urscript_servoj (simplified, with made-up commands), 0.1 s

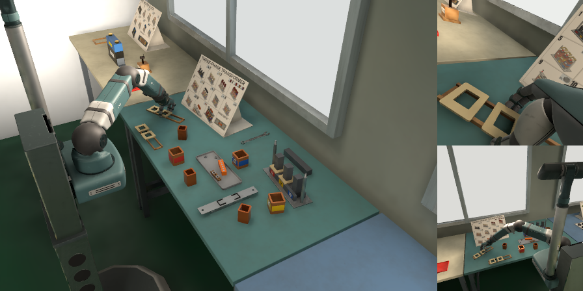R joints -47 71 62 6 27, 552 564 869, -13 26 -96, 90 43 0, 55, tips 15 13 125, 23 82 126, 6 82 126. Torso joints 726. Base. Camera -96 -1201 1994, 39 71 -59, 87 -49 -1
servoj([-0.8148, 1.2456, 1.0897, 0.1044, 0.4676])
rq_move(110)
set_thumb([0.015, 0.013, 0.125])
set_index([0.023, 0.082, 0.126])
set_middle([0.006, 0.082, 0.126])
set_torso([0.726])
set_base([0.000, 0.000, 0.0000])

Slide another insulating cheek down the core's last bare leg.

servoj([-0.8137, 1.2366, 1.0992, 0.1038, 0.4667])
rq_move(150)
set_thumb([0.015, 0.018, 0.124])
set_index([0.023, 0.079, 0.126])
set_middle([0.006, 0.079, 0.125])
set_base([0.000, 0.000, 0.0005])
